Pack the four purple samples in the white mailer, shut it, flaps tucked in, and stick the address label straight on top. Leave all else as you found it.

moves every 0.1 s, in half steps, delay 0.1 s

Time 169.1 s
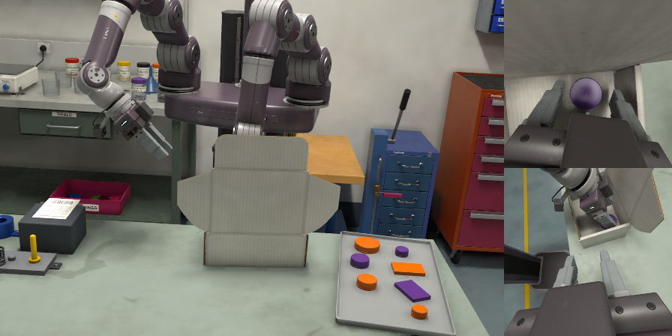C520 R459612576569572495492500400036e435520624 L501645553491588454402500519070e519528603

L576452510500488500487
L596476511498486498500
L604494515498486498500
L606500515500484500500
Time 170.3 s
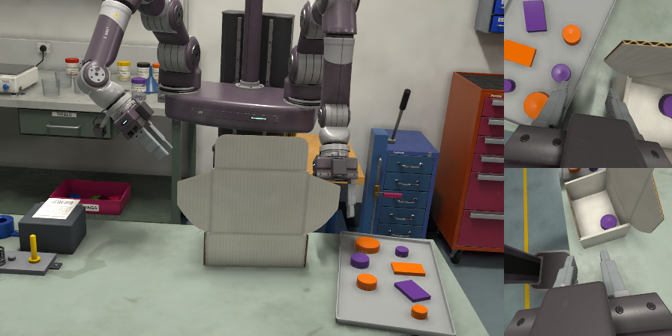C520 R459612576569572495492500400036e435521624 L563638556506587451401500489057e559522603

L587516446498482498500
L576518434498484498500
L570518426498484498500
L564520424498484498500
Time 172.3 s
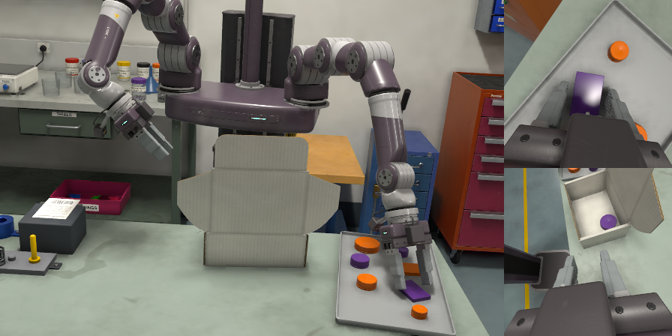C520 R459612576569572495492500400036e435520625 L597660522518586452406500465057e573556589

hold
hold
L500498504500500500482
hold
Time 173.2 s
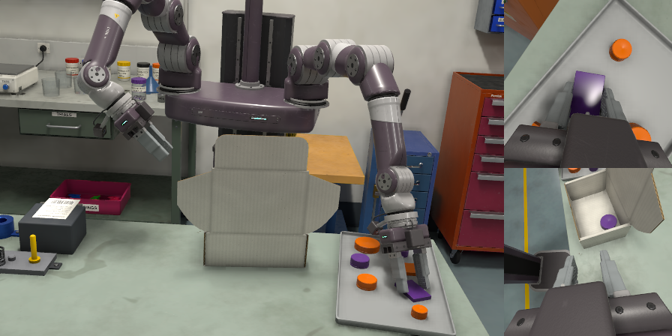C520 R459612576569572495492500400036e435520624 L597661522518586452406500465043e573556589

hold
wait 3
L498498506
hold
hold
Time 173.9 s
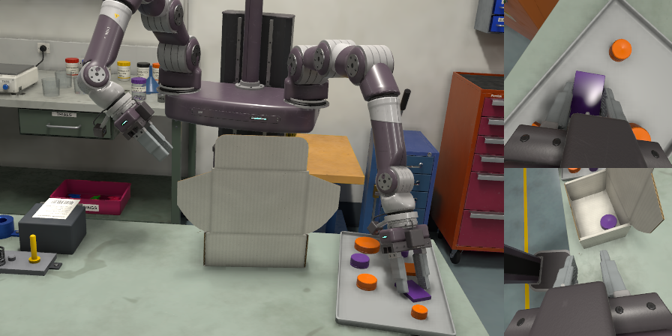C520 R459612576569572495492500400036e435520624 L597661522518586452406500465043e573556589

hold
L496464508
L490434516
L473434541500498502500
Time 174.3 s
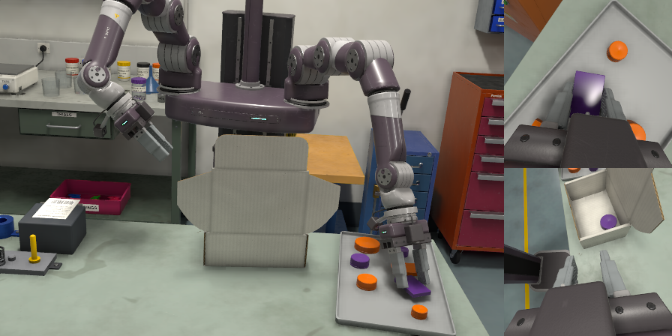C520 R459612576569572495492500400036e435520624 L596654523518585451406500465043e572549590

L454448565500496502500
L442458580502496502500
L440466584
L440470584502496502500
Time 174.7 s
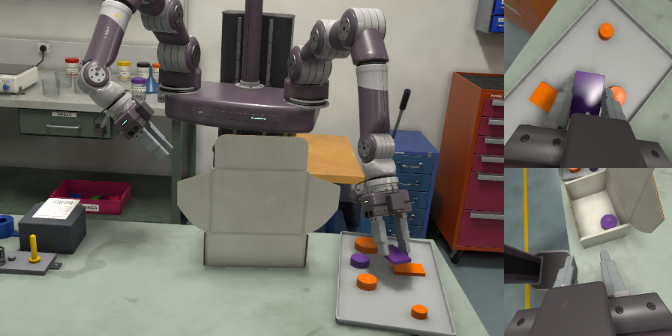C520 R459612576569572495492500400036e435520624 L584645538518586452407499462043e566533596

L438472580502496504500
L434472576504498504500
L428472572504502502500
L420476564504508502500
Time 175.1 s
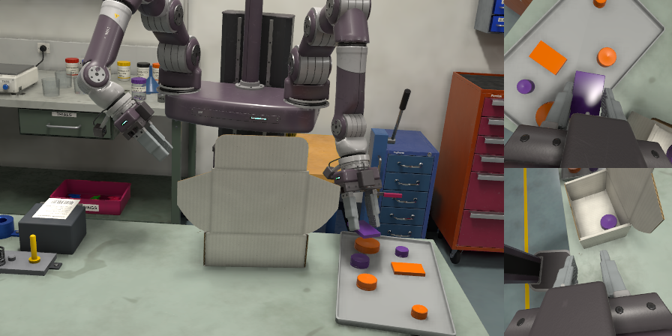C520 R459612576569572495492500400036e435521624 L570639554517587454408498461043e557523601

L411478556506512502500
L407482544506516502500
L401484535506520500500
L399488525506522500500
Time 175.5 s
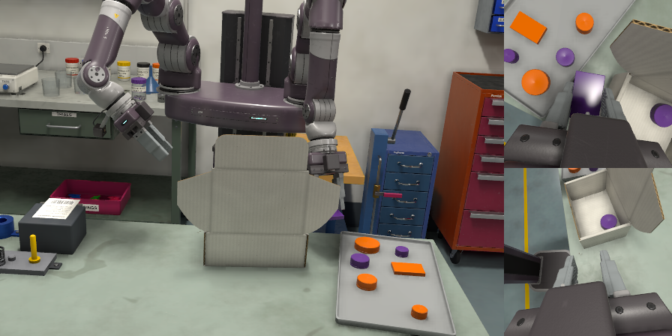C520 R459612576569572495492500400036e435521624 L552636563513588455405499470043e547518605

L396492519506526502500
L398502517508526502500
L408520514506524502500
L438554512504516502500
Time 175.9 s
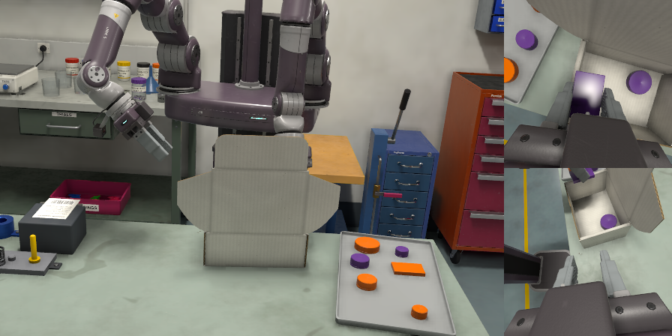C520 R459612576569572495492500400036e435521624 L528637567505591458401500490043e530517608

L470582507502508502500
L490590504
L500584504
L502560506
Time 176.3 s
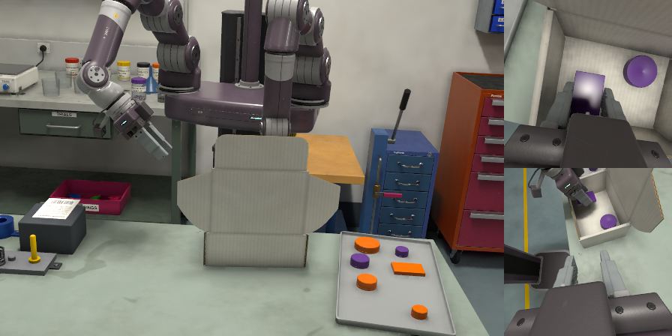C520 R459612576569572495492500400036e435520624 L524653568503591459400500493043e525530601

R502498504 L502532506500500500511
L500512504
hold
hold
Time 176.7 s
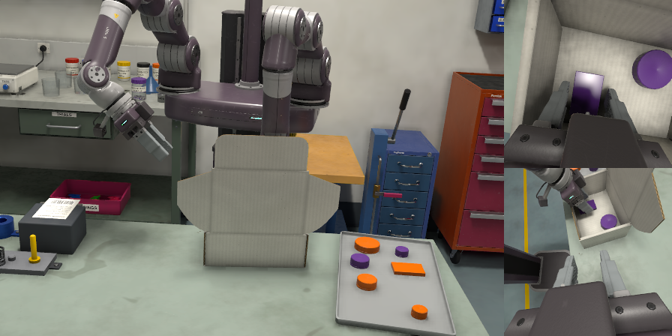C520 R459612576569572495492500400036e435520625 L524660568503591459400500493054e524538597

hold
hold
hold
L502498500
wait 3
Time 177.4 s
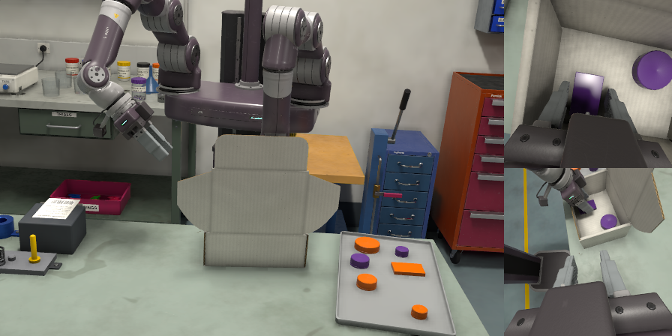C520 R459612576569572495492500400036e435520624 L524660568503591459400500493054e524538597

L502464502
L502428502
L508408500
L518406498498502500497
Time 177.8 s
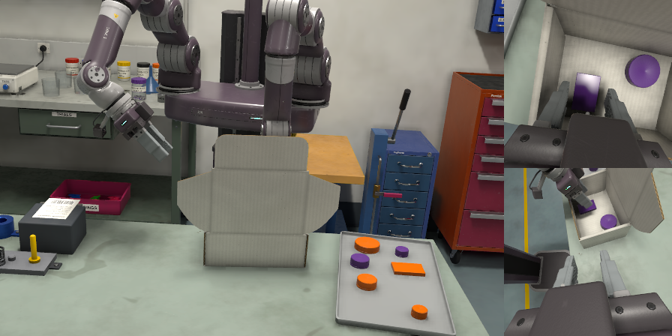C520 R459612576569572495492500400036e435520624 L524647568503591459400500493054e527526603

L550430495498506500500
L582460490496508500500
L598484485496510502500
L604498483496510500500
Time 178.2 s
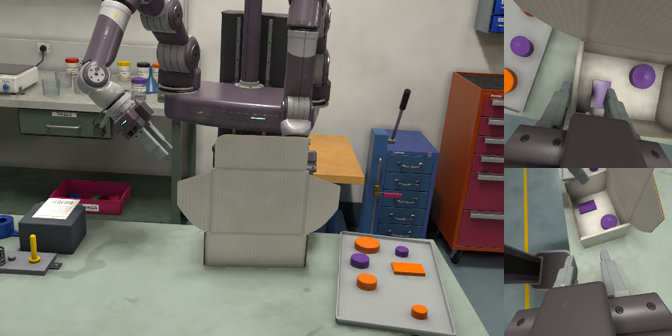C520 R459612576569572495492500400036e435521624 L540637565499590456400499500051e542518607

L602508481496510500500
L597514475494510500500
L593522467494510500500
L587530464494510500500
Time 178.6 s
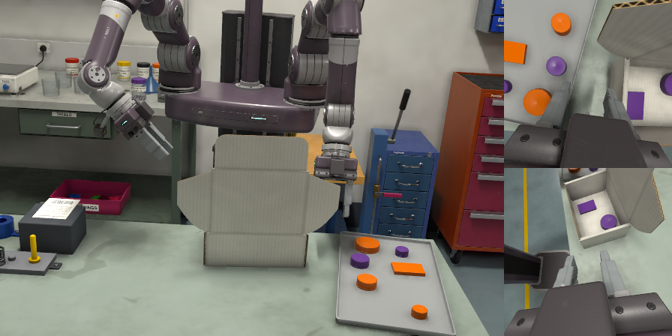C520 R459612576569572495492500400036e435520624 L562640560495589454400499508051e561522604

L571530464494508498500
L555526471496506498500
L530514483
hold
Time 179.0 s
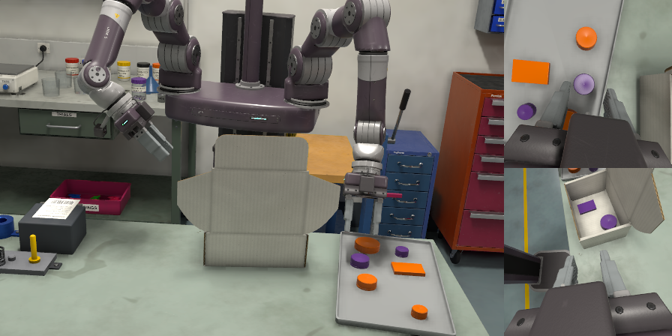C520 R459612576569572495492500400036e435520624 L574647554493588452401499513051e571530601

hold
L498496500
hold
L500502500
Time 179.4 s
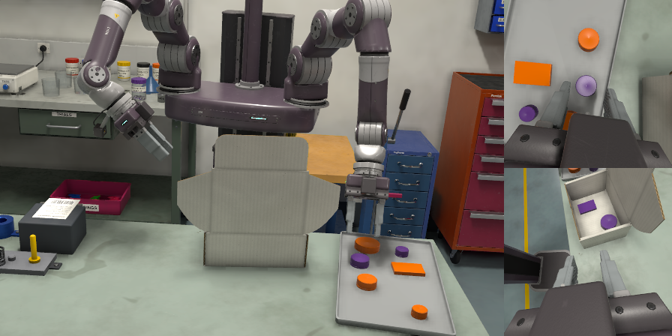C520 R459612576569572495492500400036e435520624 L574646553493587452401500513051e571530601

L502524494498490500500
L502546486498482498500
L502552488500486498500
L500546494500492500500
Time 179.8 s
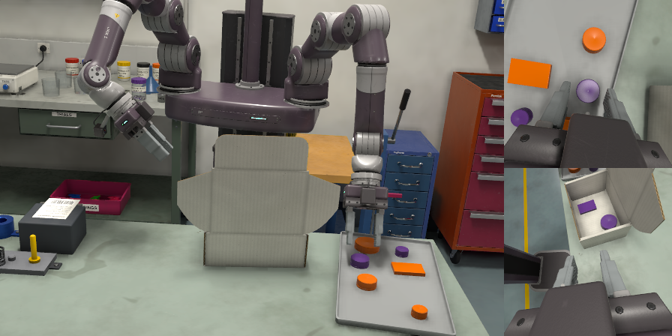C520 R459612576569572495492500400036e435520624 L574653551498587451400500505051e570535598

L500534498500496500500
L500524500
L500512502
hold
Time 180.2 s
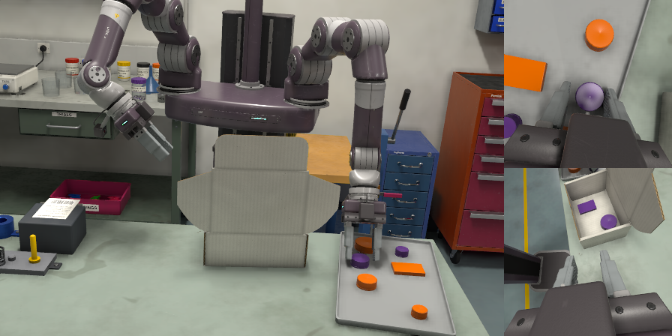C520 R459612576569572495492500400036e435520624 L574661550499587451400500503051e570543595

hold
L498498502500500500486
hold
hold
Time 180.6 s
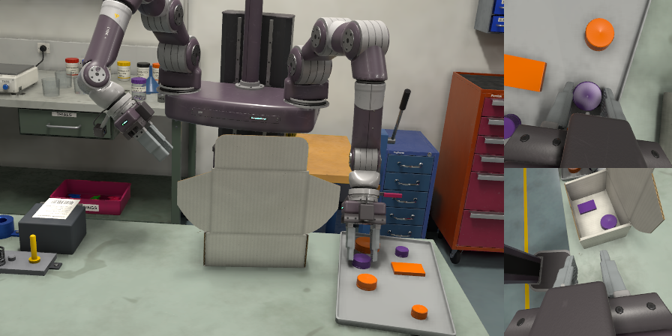C520 R459612576569572495492500400036e435520624 L574661550499587451400500503041e570543594

hold
hold
L500498502500500500495
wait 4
L498498502
hold
hold
hold
L494462506
L488426512500498500500
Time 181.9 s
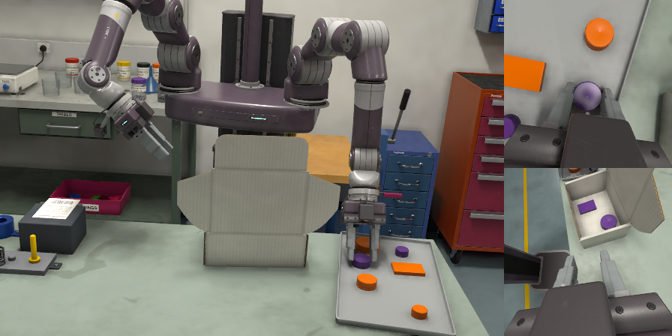C520 R459612576569572495492500400036e435520624 L574658550499587451400500503041e570540596

Re500502500 L467418527502498500500e471420525
L445424543502498500500
L429434548504496500500
L417446544
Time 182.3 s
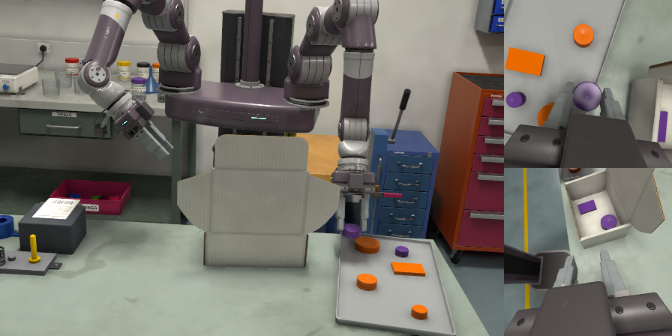C520 R459612577569572495492500400036e435521625 L563642558500588453400500500041e560524602

L405460535504498500500
L397474523504496500500
L392486515504496502500
L390490509504498502500
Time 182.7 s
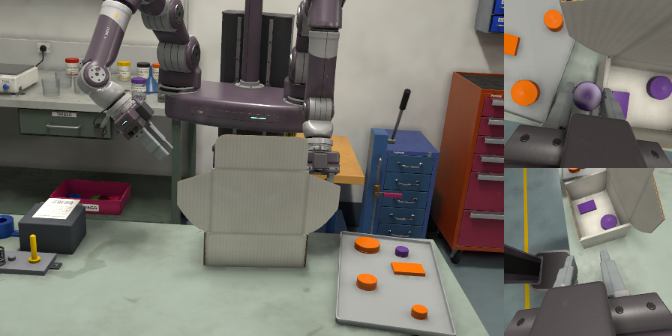C520 R459612576569572495492500400036e435521625 L542636563502589455400500497041e542517607

L390492507504498500500
L392494507504498500500
L392498507504498502500
L396510507502498502500
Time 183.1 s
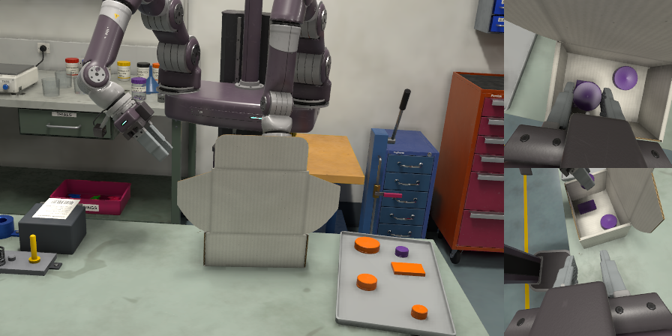C520 R459612576569572495492500400036e435521625 L518635565503591458400501494041e525517610

L426546506502498502500
L460582505
L484596502
L496592502
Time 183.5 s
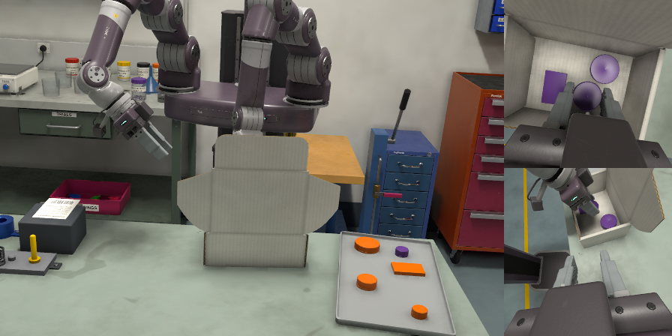C520 R459612577569572495492500400036e435521625 L507648566504591459400501493041e515526606

L500564504
L500536504498500500512
L500514504
hold
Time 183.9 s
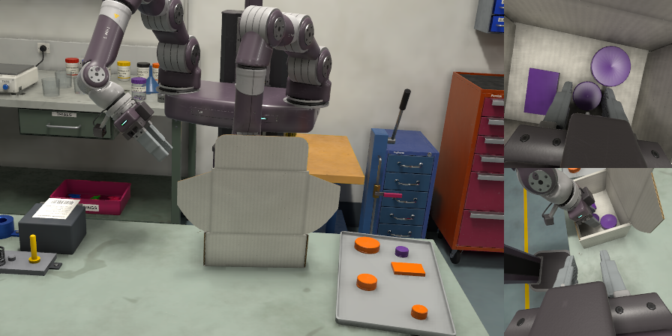C520 R459612577569572495492500400036e435520625 L506660566503591459400501493053e511540601

hold
hold
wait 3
L504498500
hold
